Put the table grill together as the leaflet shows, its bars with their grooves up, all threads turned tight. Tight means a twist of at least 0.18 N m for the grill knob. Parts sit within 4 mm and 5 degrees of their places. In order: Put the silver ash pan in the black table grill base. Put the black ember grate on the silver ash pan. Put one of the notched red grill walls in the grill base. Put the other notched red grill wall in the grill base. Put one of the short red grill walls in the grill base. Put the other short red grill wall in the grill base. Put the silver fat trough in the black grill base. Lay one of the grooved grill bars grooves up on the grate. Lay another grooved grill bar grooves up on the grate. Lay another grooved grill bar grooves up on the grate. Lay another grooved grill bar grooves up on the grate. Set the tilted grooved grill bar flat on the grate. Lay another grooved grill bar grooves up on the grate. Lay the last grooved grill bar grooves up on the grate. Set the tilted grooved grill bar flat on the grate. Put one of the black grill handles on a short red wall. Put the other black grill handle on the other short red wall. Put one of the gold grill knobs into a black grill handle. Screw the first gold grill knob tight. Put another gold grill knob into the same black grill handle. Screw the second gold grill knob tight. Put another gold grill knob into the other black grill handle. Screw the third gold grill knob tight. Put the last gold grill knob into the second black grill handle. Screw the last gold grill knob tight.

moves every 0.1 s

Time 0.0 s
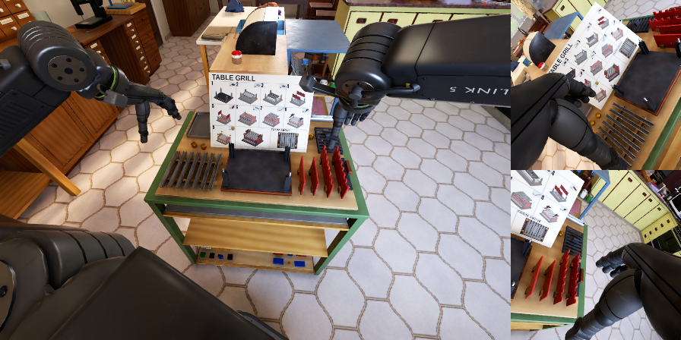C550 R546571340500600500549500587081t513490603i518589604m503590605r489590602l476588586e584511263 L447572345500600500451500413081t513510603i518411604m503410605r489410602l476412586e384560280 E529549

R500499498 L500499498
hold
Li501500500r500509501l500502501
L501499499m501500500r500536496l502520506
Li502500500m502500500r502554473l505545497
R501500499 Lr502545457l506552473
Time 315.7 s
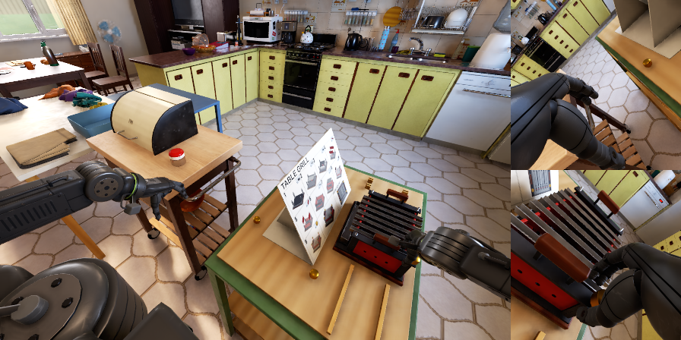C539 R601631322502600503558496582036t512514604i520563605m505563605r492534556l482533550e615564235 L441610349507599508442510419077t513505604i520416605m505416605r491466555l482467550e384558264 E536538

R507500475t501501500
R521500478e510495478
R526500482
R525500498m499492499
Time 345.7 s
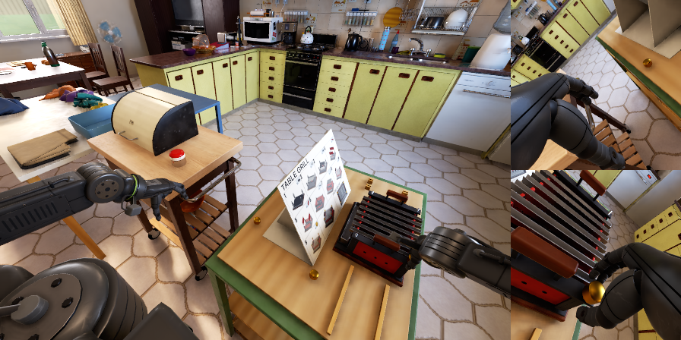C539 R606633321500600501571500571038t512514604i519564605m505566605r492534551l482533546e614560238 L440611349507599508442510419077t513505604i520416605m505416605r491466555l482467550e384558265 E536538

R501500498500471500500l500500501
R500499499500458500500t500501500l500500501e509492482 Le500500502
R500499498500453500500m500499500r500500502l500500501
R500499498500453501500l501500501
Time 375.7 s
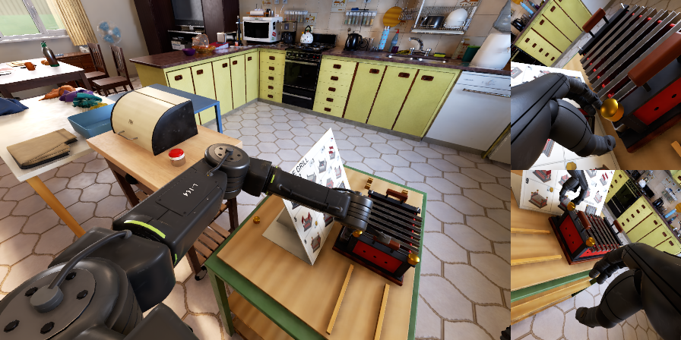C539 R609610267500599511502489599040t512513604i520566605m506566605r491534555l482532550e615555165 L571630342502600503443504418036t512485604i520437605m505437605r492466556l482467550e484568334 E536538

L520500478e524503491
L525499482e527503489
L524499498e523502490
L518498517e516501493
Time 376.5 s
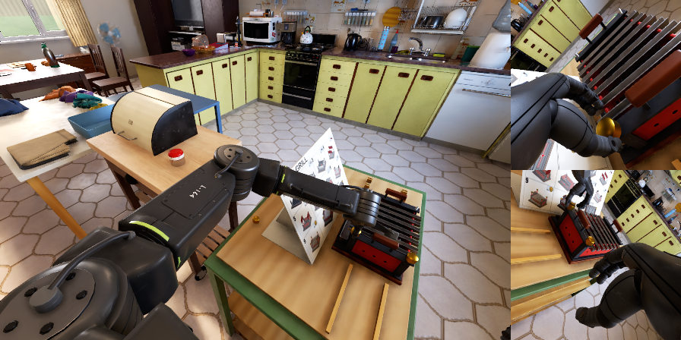C539 R608610267500599511502489599040t512513604i520566605m506566605r491534555l482532550e614555166 L574630346502600503443504418040t516489605i520437605m505437605r492466556l482467550e486568334 E536538

L485500479t496495499
L505500477t499498500
L520499478
L525499482
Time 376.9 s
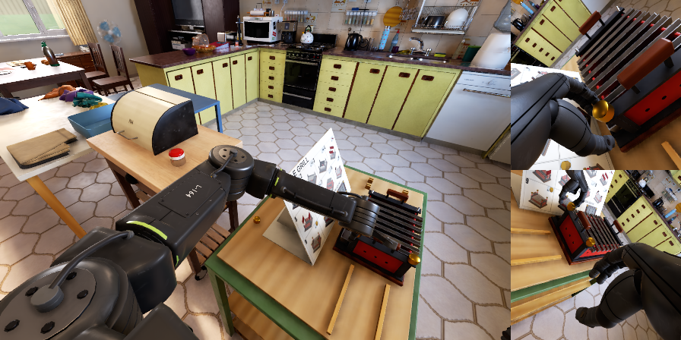C539 R609610266500599511502489599040t512513604i520566605m506566605r491534555l482532550e615555165 L574630339502600503443504418038t512485605i519432606m505436605r492466556l482467550e487569333 E536538

L524499498e524500490
L519498517e517498493
L499498530e497496502
L479499530
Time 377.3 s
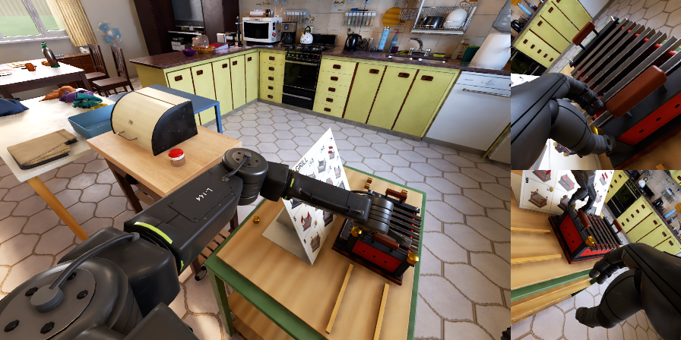C539 R608610267500599511502489599040t512513604i520566605m506566605r491534555l482532550e614555166 L580630343501600503442503418036t512485605i520437605m505437605r492466556l482467550e492568332 E536538

L470500516
L474500503
L491502491498500501500t493493499
L507505486497498502500t499498499
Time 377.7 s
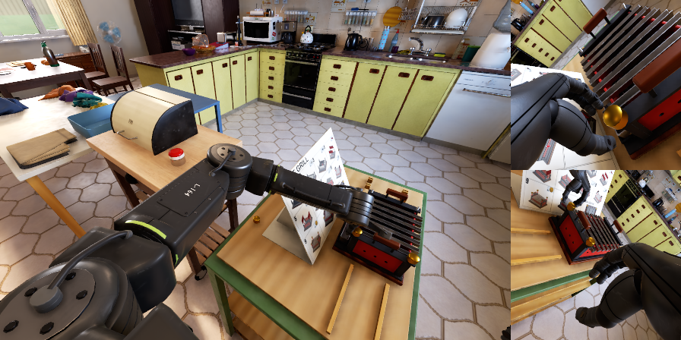C539 R609610267500599511502489599040t512513604i520566605m506566605r491534555l482532550e615555165 L573630345502600503443503418036t512485605i520437605m505437605r492466556l482467550e485568334 E536538

L512504489497490502500
L507502493499483501500t501501500
L501499497500484500500
hold
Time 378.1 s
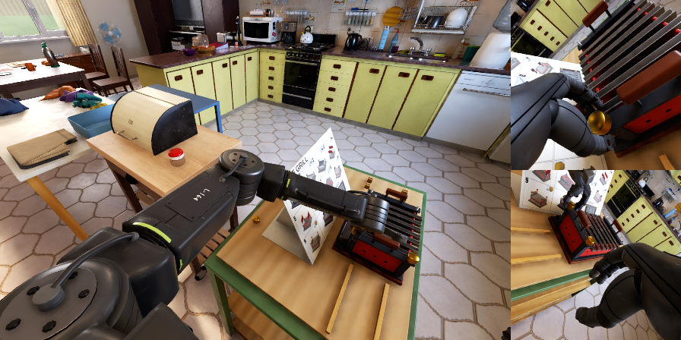C539 R608610267500599511502489599040t512513604i520566605m506566605r491534555l482532550e614555166 L575632342500600500455500410036t512485604i520437605m505437605r492466556l482467550e491570331 E536538

hold
hold
hold
Lt500497500i500503500m500503500
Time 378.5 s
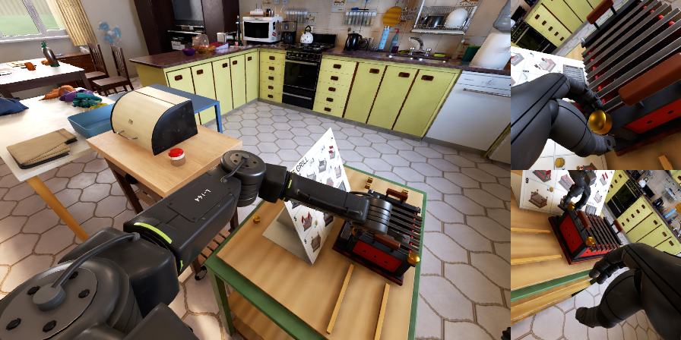C539 R608610267500599511502489599040t512513604i520566605m506566605r491534555l482532550e614555165 L576631342500600500458500409036t512485604i520437605m505437605r492466556l482467550e492570331 E536538

Lt500495500i500505500m500505500
Li500505500
Lt500496500i500505500m500505500
Lt500496500i500505500m500505500
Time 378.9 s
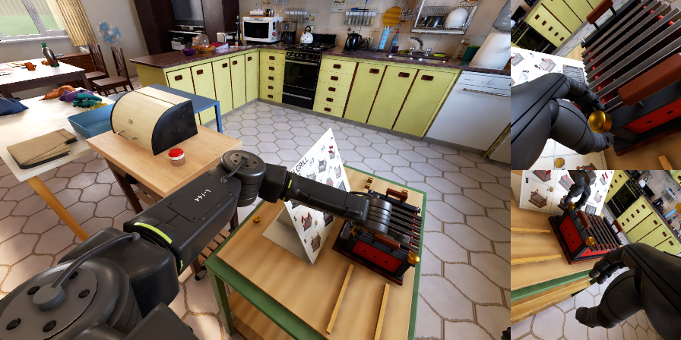C539 R608610267500599511502489599040t512513604i520566605m506566605r491534555l482532550e614555165 L576631342500600500458500409026t512481604i520442605m505442605r492466556l482467550e492570331 E536538

Lt500496500i500505500m500505500
Lt500501500i500505500m500505500
Lm500505500
Lt501494499i500503499m500502499
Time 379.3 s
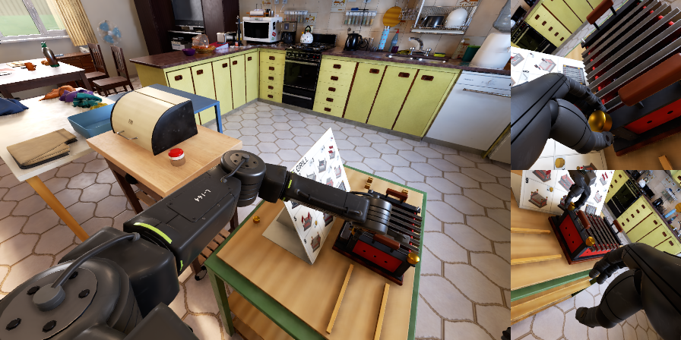C539 R608610267500599511502489599040t512513604i520566605m506566605r491534555l482532550e614555165 L576631342500600500458500409022t512481605i520446606m505447606r492466556l482467550e491570331 E536538

L499500500t502480495i499508497m500506497r500500498l500500499
Lt503469489i498514495m499512494l500500498
Lt503467487i497516494m499514493r500500497
Lt503468486i497517493m499515492l501500498
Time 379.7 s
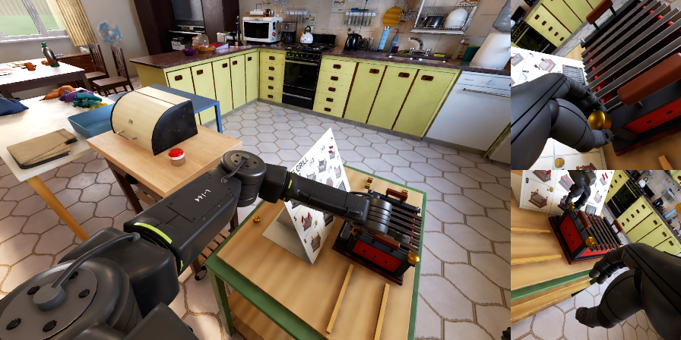C539 R608610267500599511502489599040t512513604i520566605m506566605r491534555l482532550e614555166 L576632342500600500458500409017t513478604i520448605m504448605r492466554l482467548e492570331 E536538

Lr500500498l501499498
Lm501515493r500500498
Lr500500498l500500498
L498499501500501500500
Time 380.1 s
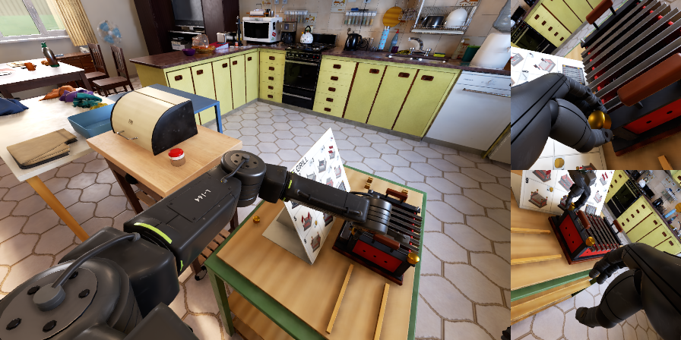C539 R608610267500599511502489599040t512513604i520566605m506566605r491534555l482532550e614555166 L576632342500600500458500409017t513478604i520448605m505448605r492466551l483466546e492570331 E536538

L498499500500507500500t502468486i497516494r500500498l500500498e497495502
L499499500500514500500
L499499500500520500500
L499499500500523500500m498514493r500499498l500499498
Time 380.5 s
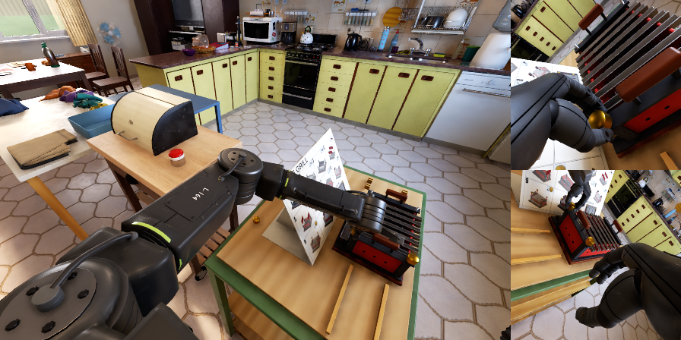C539 R608611267500599511502489599040t512513604i520566605m506566605r491534555l482532550e614555166 L576632342500600500446500416017t514478605i520448605m506448605r492466549l482466544e489569332 E536538

L499499500500524500500
L499499500500524499500
L498499500500525499500
L498499500500525499500t498468486m501513494r499499499
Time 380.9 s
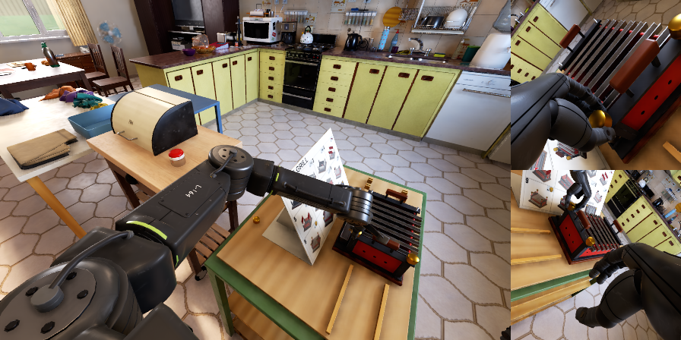C539 R608610267500599511502489599040t512513604i520566605m506566605r491534555l482532550e614555166 L576632342500600500424500435016t517477604i520447606m504450604r492465548l482465543e485568334 E536538

L498499500500525500500e492493504
L499499500499525500500t496468486i497518493m500512495
L500499498499525500500
L499499498500523500500
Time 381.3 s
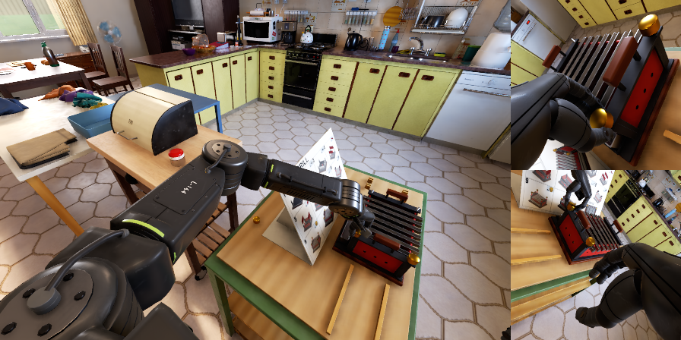C539 R608610266500599511502489599040t512513604i520566605m506566605r491534555l482532550e614555165 L576632342500600500408500461015t515477604i519446606m504451604r491465547l482465543e482566335 E536538

L499499498500516499500
Lt497470486i499520492m501509495r500499500
hold
L499499498500501500500
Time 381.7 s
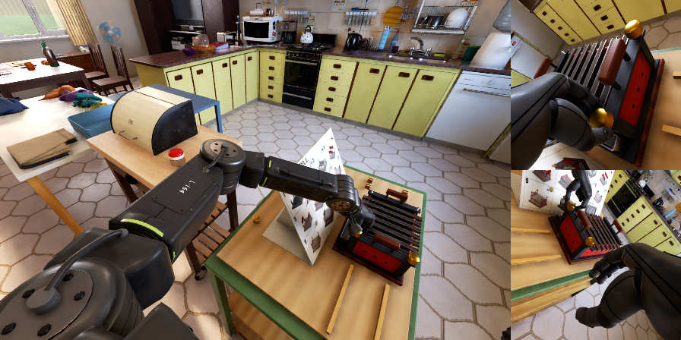C539 R608610266500599511502489599040t512513604i520566605m506566605r491534555l482532550e614555165 L576632343500600500404501473015t515476604i520446606m505451604r491464547l482465543e481566335 E536538

hold
hold
Lt497477491i497515495m500507497
Lt499492498i499505499m500502499
Lt500501500i500499500m500499500
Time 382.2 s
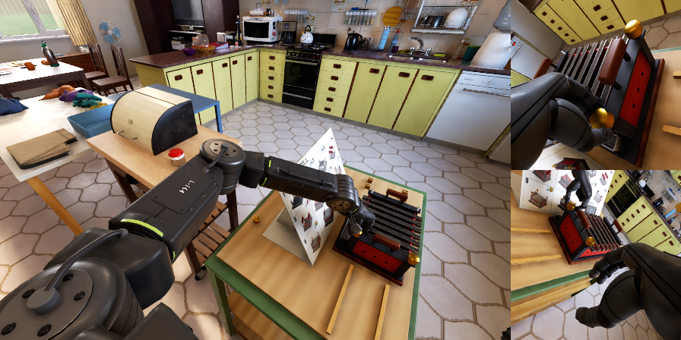C539 R608610266500599511502489599040t512513604i520566605m506566605r491534555l482532550e614555165 L576632343500600500404501474017t514477604i521446606m505450605r491464547l482465543e481566335 E536538

Lt500501500i500499500m500499500
Lt500501500i500498500m500498500
Lt500502500i500498500m500498500
Lt500505499i500494499m500493499r500501501l500500501
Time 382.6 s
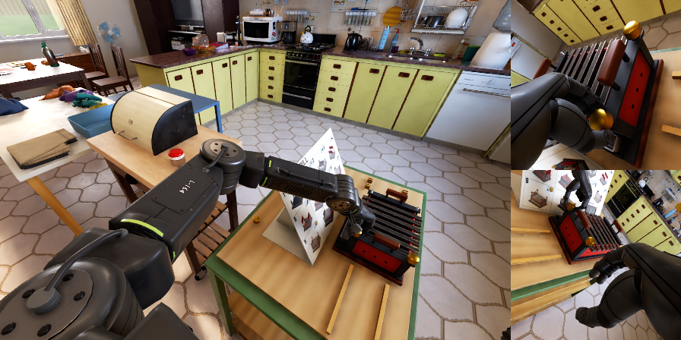C539 R608610266500599511502489599040t512513604i520566605m506566605r491534555l482532550e614555165 L576632343500600500403500474022t514480604i521443606m505447605r491464547l482465543e481566335 E536538

Lt499509500i500492499m500487500r500500503l501502502
Lt499505500i499494499m500486500r500502505l500501504
Lm500493501r500501503l500501503
L499500500500497500500m500499500r500502503
